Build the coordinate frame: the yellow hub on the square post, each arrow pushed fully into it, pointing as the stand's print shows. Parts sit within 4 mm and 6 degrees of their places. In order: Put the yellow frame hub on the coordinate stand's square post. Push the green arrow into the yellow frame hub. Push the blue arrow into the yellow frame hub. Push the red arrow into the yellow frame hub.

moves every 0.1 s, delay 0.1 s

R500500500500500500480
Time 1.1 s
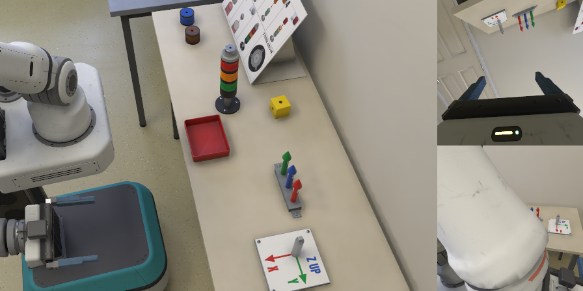C554 R440723359598511519484478596110e391632390

R503501504498498500500
R508503511496495501500
R517506522492490502500
R526509533486484503500
R531511540483480503500
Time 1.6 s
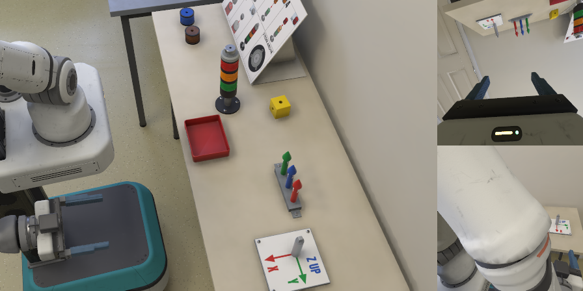C554 R447725368594516531470490595090e396631391

R532512544482478503500
R532513544481478502500
R533513543481478501500
R533512542481478500500
R532512542482477499500
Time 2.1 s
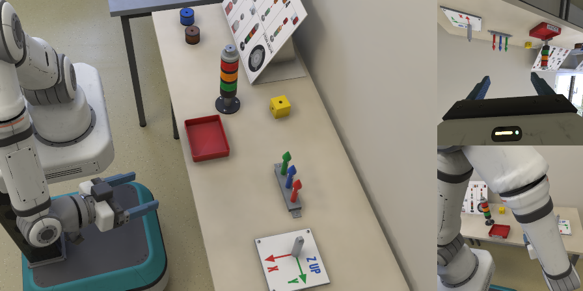C554 R465732391574535557435519573090e413627398

R531512543483477499500
R531512542483478498500
R531512542483478497500
R530513542483477497500
R530513542484476496500
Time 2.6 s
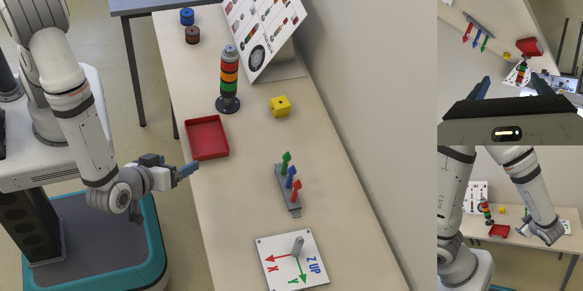C554 R481738412551551569414538534090e426625407

R529513542485476495500
R529513541485477494500
R530513541485477493500
R531512541485477493500
R533512540485478493500
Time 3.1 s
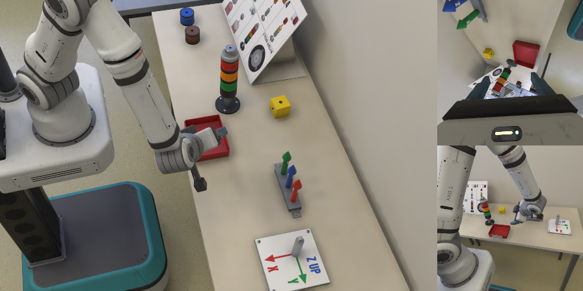C554 R499746437523570568417550476090e444625424

R533512540486479492500
R533512541486480491500
R534512541486480490500
R535512540486480490500
R534513540485480490500
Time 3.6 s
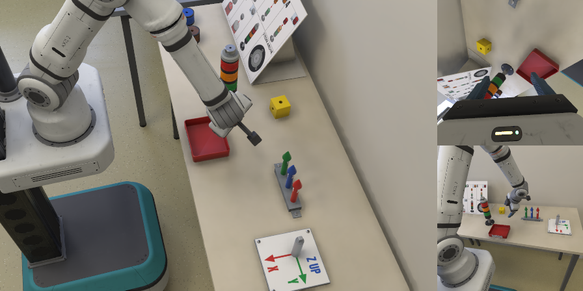C554 R517754459511584553443549434090e456628440

R533513540484480489500
R531514538484479489500
R530514535483478488500
R529514533483477488500
R527514532483476488500
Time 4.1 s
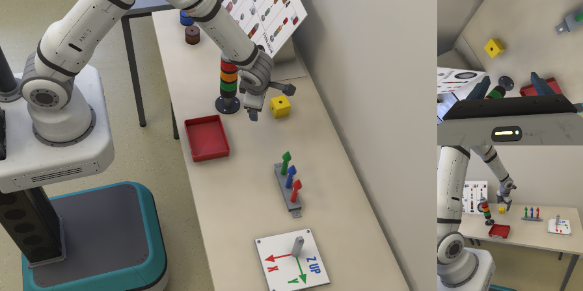C554 R532761477511594532482533408090e463633454

R525514529483476488500
R523513527485477488500
R519512523488480490500
R515512518490484492500
R511510511493489494500
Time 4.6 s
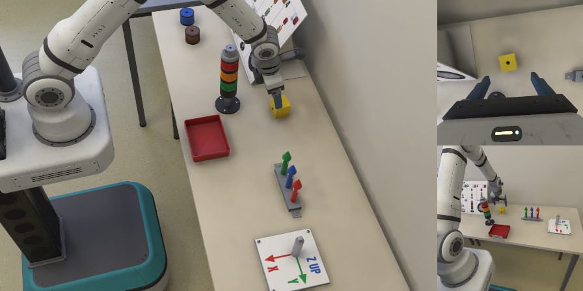C554 R544768492521597512527506404090e470641469

R505507506497494497500
R502503501
R500501500
hold
hold
R500501500
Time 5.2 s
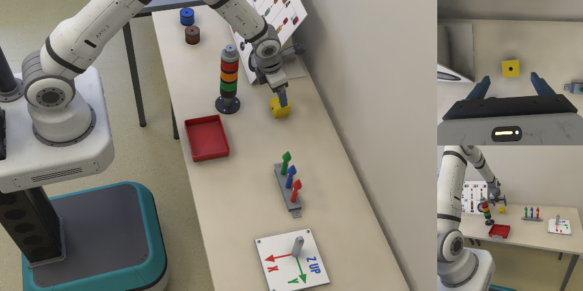C554 R546771494524597509534500406090e472644472

R502509499
R504519499
R506528500
R507533502499499500474
R508531502
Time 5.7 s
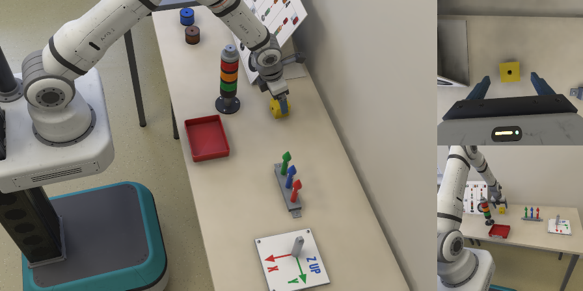C554 R549782494524597509535500406090e478652474

R506525502500500500500
R504517502
R503511501
R502505501
R500502500
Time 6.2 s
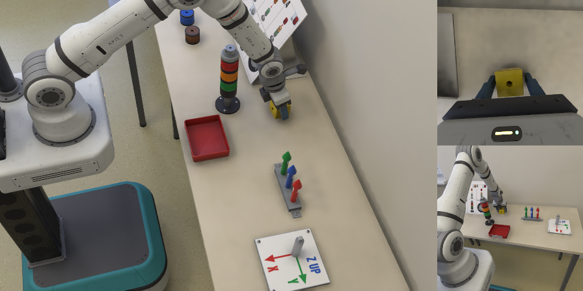C554 R551791495524597509535500406064e483659475

hold
R499500500500500500460
R500499500500500500460
R500499500500500500460
R500500499500500500460
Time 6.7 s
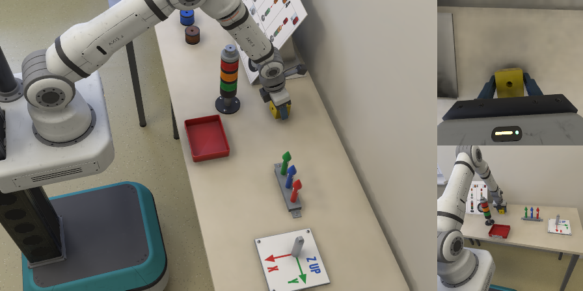C554 R551791495524597509535500406049e483659475

R500500499500500500460
R499500500500500500490
R499498500500500500490
R500490500500500500490
R500481500
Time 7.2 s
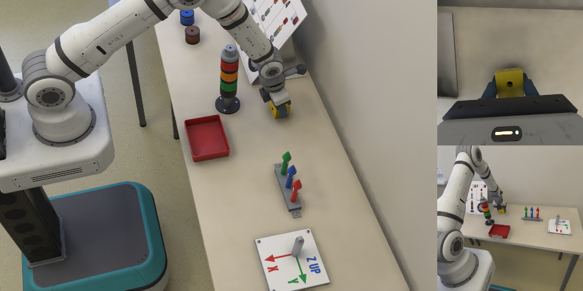C554 R551790495524597509535500406048e482658475

R500479500
R500482500
R500490500
hold
hold
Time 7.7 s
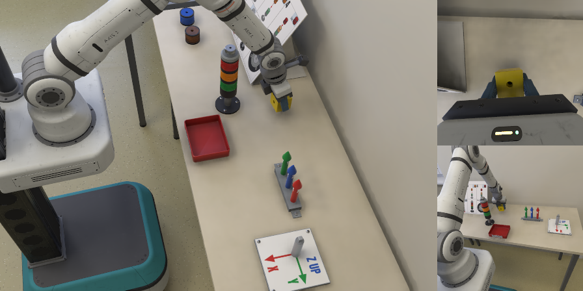C554 R551783495524597509535500406048e479653474

hold
R502496495501499500500
R504491488502499499500
R507485477504498499500
R509480468506496499500
R510477462508495498500
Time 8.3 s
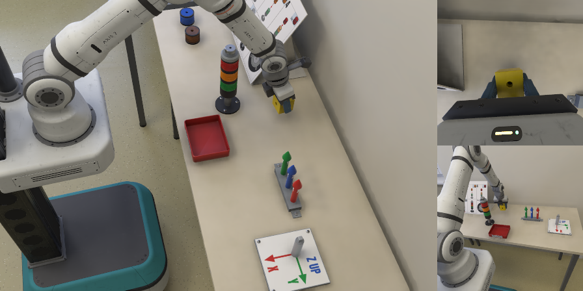C554 R553779490525596512536503407048e479651470

R510475460508495497500
R510475459509494496500
R510475457510492496500
R508476455510491495500
R507476453509489493500
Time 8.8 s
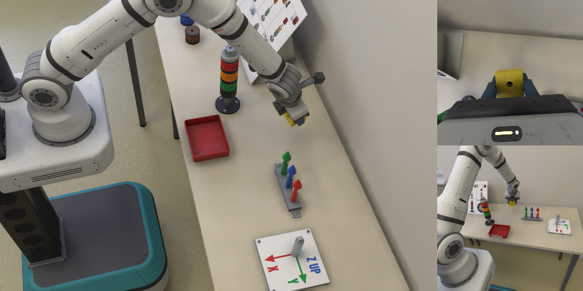C554 R559765465528590533549517414048e476645447

R506477452508487491500
R505479450508486491500
R502482449506484491500
R500485447503483491500
R497489446499481492500
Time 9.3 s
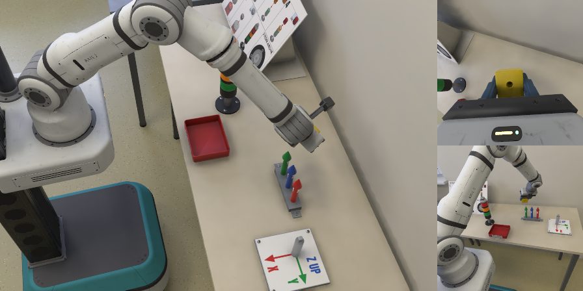C554 R561754438530579553572518433048e474647427

R494494446496478492500
R492499446492476494500
R491503447489476495500
R491506448487475497500
R491509448486475498500
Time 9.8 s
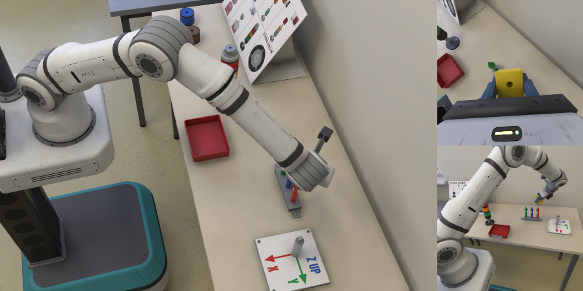C554 R557752412518582555593504464048e475654416

R493510451485476499500
R494511455485478500500
R496510462487481500500
R497509468489485500500
R497508475491488500500
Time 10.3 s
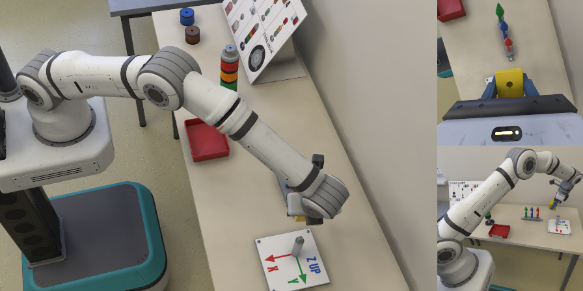C554 R553757386499593537600498507048e479665408

R498508480493490500500
R499507487495494500500
R500505494497497500500
R500502499
hold
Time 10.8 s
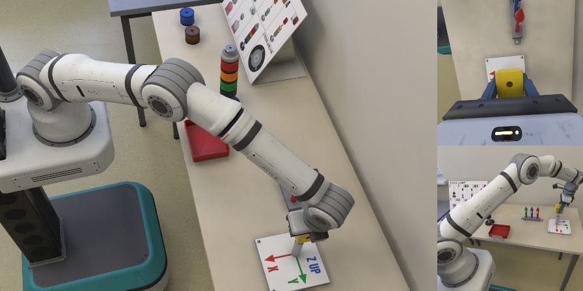C554 R552761377494597526598500522048e480670406

hold
hold
R498505499
R496510498500500501500
R497511498
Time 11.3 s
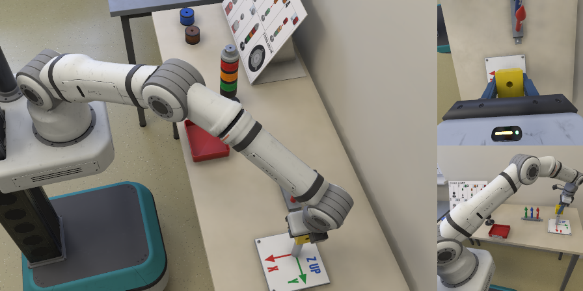C554 R551763377494597525597500522048e480670406

R499510499
R500510500
R500510500
R500510500
R500509500
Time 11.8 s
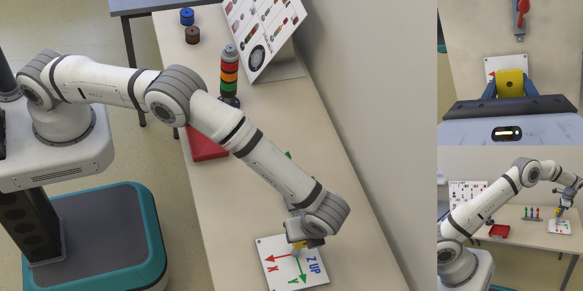C554 R551769376493596525597501522048e481674405

hold
hold
R500502500500500500516
hold
hold
hold
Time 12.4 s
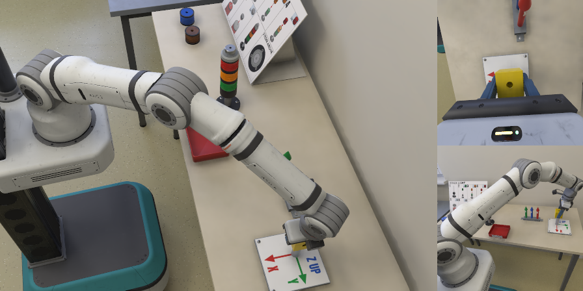C554 R551771376493596526597501522058e482675405

hold
hold
R500498499
R500491498
R500483497
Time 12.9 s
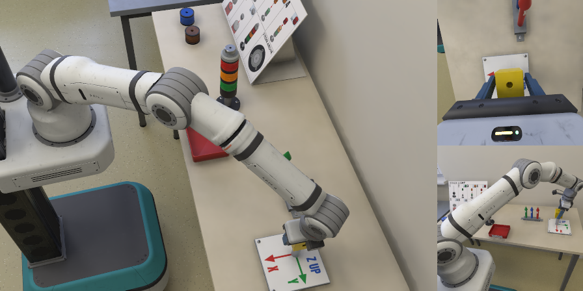C554 R551769376493596525597501522064e481674405

R500475498502504498500
R499472502503509496500
R499475510504518491500
R499482518505527487468
R500488521502530485500
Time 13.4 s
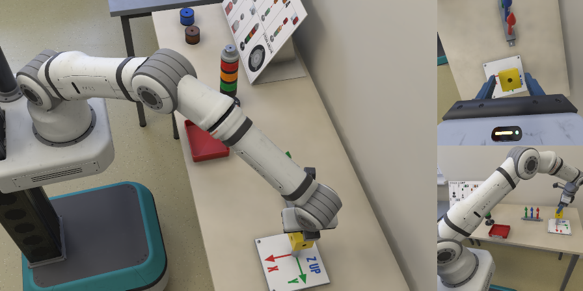C554 R551757380513595530599488496062e473658407

R501492520498531486500
R500496519494531487500
R497498516492530489500
R495501517490529490500
R493503518490527490500
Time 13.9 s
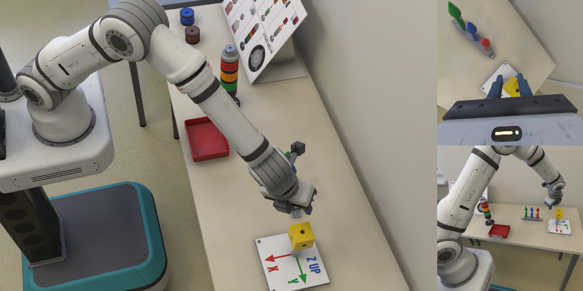C554 R550755390545589501577462448032e463639421

R493504517492523491500
R493505515494519492500
R492507517495517492500
R490509521497516491500
R488512526500517488500
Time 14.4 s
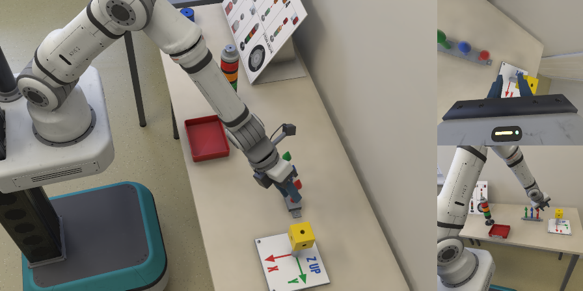C554 R547758399553581475549447431032e462635430

R485516530503517486500
R483520532507515486500
R483521531510513486500
R485519531514511485500
R489518533516510484500
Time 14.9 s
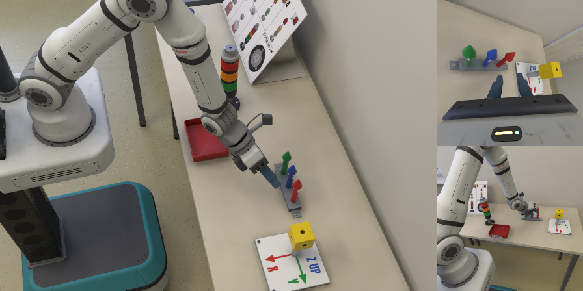C554 R538767415564569467513448416032e468638440

R496515532519510484500
R502512531521511484500
R507509528521511484500
R509508525519511485500
R510506518516510488500
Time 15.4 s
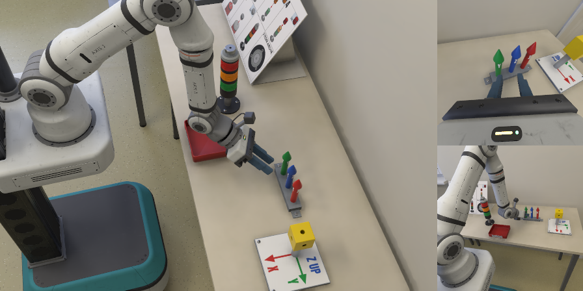C554 R539775433578557475480485403032e479648449

R509505513513508491500
R507504507508505495500
R504503503504503498500
hold
R500500500
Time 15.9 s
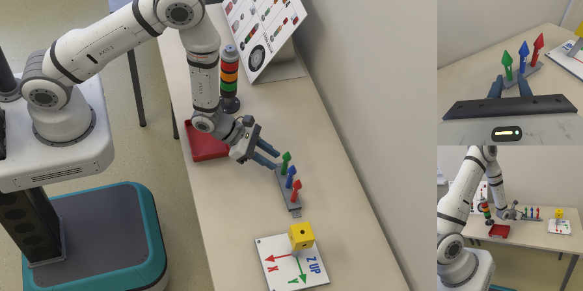C554 R542777437581553475470500404032e482652452

hold
hold
R506502499
R512504498
R517507496
R519508495
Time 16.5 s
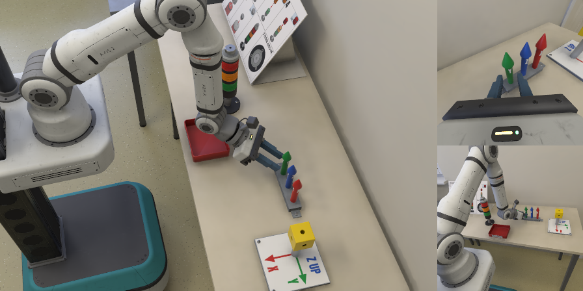C554 R546778436581553475470500404032e483653452

R518508495
R515506495
R511504497
R507502498
R503501499
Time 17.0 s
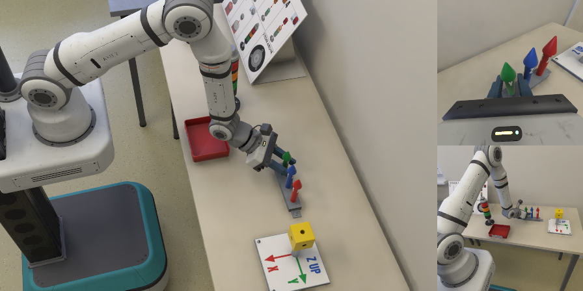C554 R554782434581553475470500404032e486658450

hold
R500500500
R500500500500500499468
hold
hold
hold
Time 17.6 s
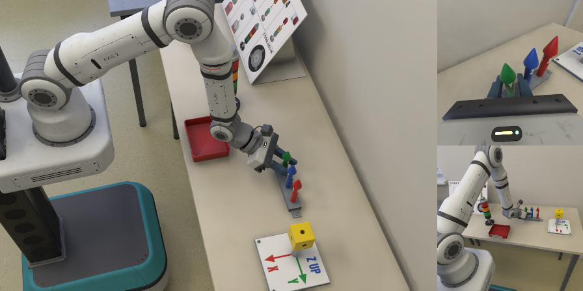C554 R554782433581553475470500404029e486659449

hold
hold
R500499500
R500492500
R500485501
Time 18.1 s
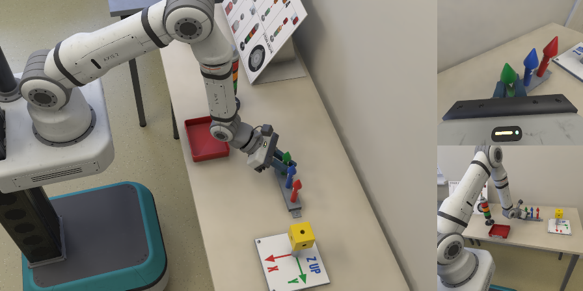C554 R555781433581553475470500404016e486658449

R500482501
R500484500
R500491500
R499497500
R500499500
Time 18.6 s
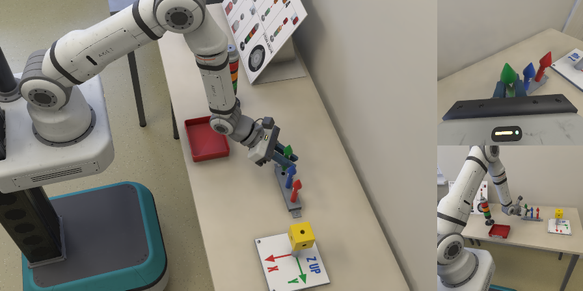C554 R554775434581553475470500404016e482653450

hold
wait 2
R505494502503502501500
R511486503506505501500
R519474500511509502500
R527466494516512503500
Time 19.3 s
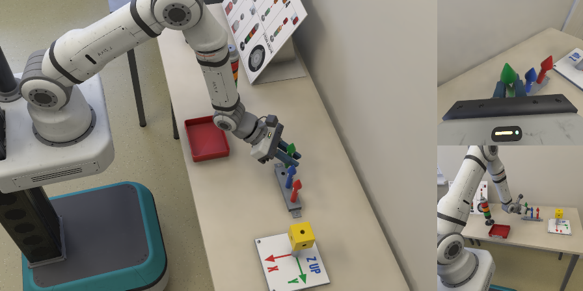C554 R557772434580554474467504406016e480650450

R529465482518514504500
R528470469519514504500
R524477458519513504500
R519483452518511504500
R514490451517510504500
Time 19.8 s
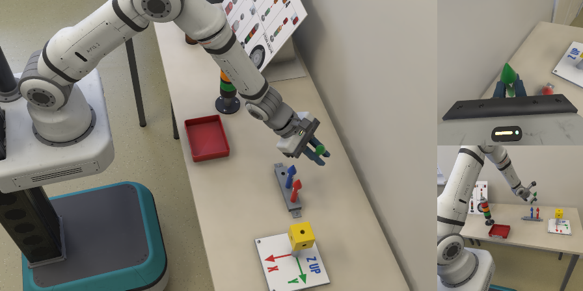C554 R572755419568569476442532425016e472642440

R511496452517509504500
R509499452517507504500
R507502452519506503500
R507505451521505502500
R506508450523503502500
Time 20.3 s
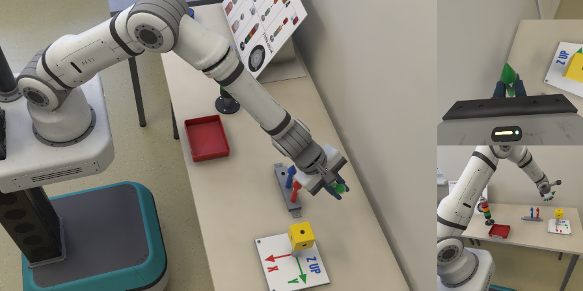C554 R577754395561579490430547446016e473647426

R504510450525501501500
R501511452526499500500
R496514455526496499500
R491516459525493498500
R484516466523491498500
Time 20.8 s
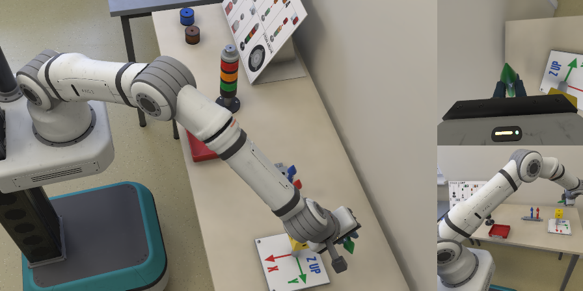C554 R578760369559576526429565473016e476669400

R478516473519490498500
R476515482515491498500
R476515490512491499500
R479512496508492500500
R482510500506493500500
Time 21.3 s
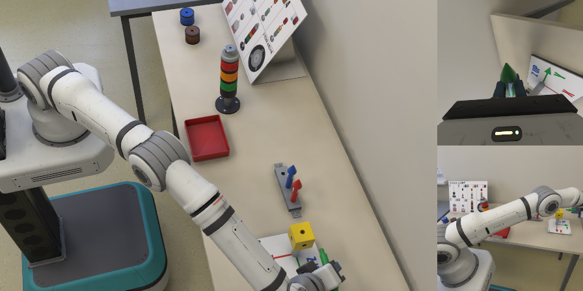C554 R566768356554560559434574485016e473698383

R488506503
R494503503502498501500
R497500502
hold
hold
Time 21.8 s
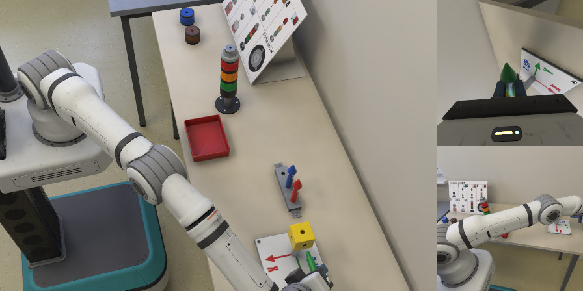C554 R561771356549557566435574485016e471704380

R499500504
R497501509
R497500510
R497499510
R497500510
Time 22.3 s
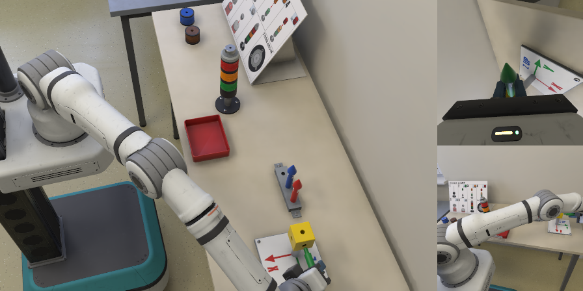C554 R560771360549557566435574485016e472697382

R497500510
R498500509
R498500509
hold
R499500502
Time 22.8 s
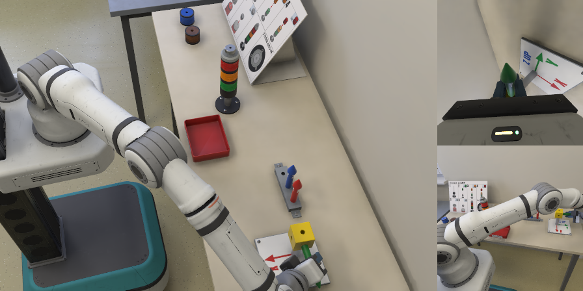C554 R558771364549556566435574485016e472692383

hold
hold
R499500502500500500516
hold
hold
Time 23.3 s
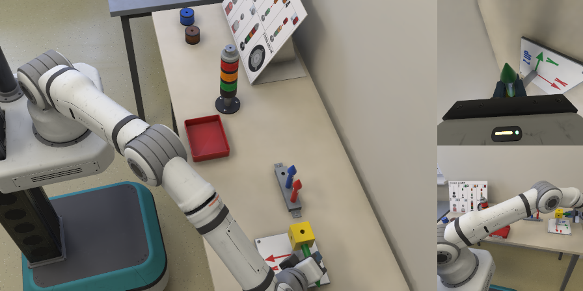C554 R558771364550557566435574485016e472691383

hold
hold
hold
R497497499
R492492497
R485485497501498502500
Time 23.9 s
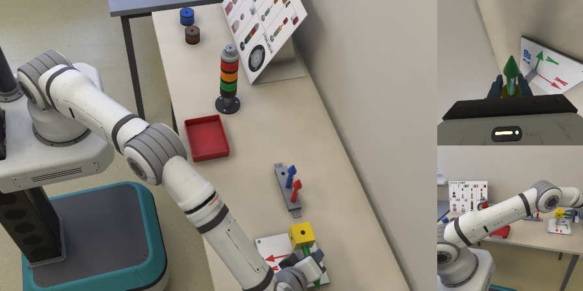C554 R558771365549557566435574485032e471690383

R478478499502496505500
R474474506504493512500
R474472515505489521500
R477476522504487528500
R480481526500488531500
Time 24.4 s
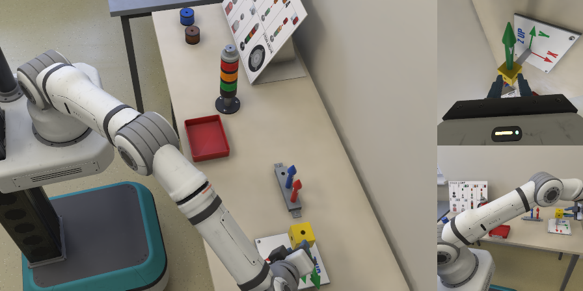C554 R546759367532560573424563482032e469682384

R483486528496489532500
R486490530492490531500
R489496531487491530500
R491499532483491528500
R492502532479492526500
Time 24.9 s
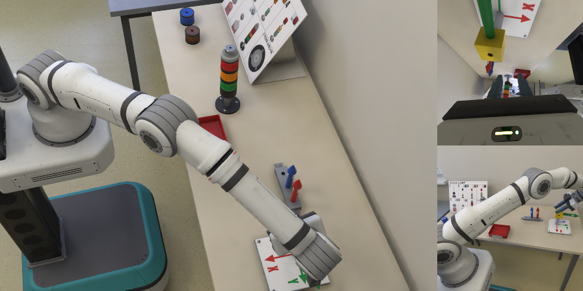C554 R537752383475572565408504461032e481680399

R492505531476493523500
R492508530474493519500
R492509528472493516500
R492509526470493512500
R492509526469492508500
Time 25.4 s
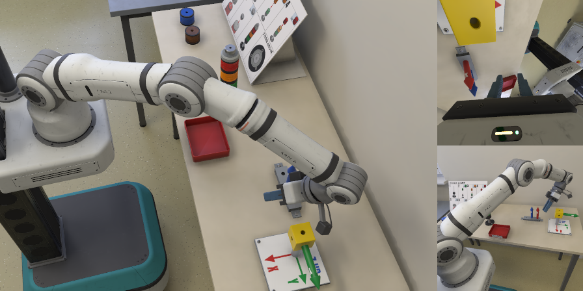C554 R533756399441577523422451462032e488673421

R493509526469492504500
R495508526468492499500
R496507526469492494500
R497506528471492489500
R500507529473492485500
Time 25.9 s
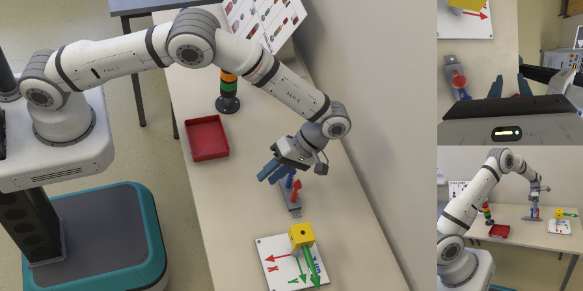C554 R531760412439575473426434484032e489664440

R502508529476492481500
R504510528480491477500
R507511527485489475500
R512513524488488474500
R518516520492486474500
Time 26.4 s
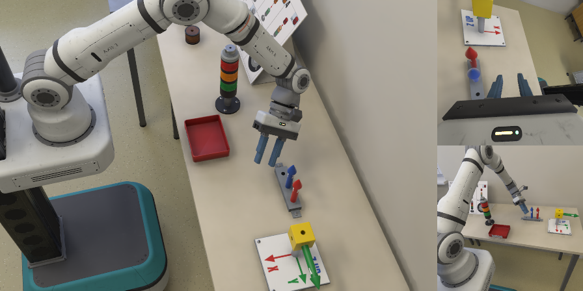C554 R533766429481570431407465491032e482654463

R522518513495484477500
R524518505497484481500
R523517498499486486500
R520514493499489492500
R514510491499492496500
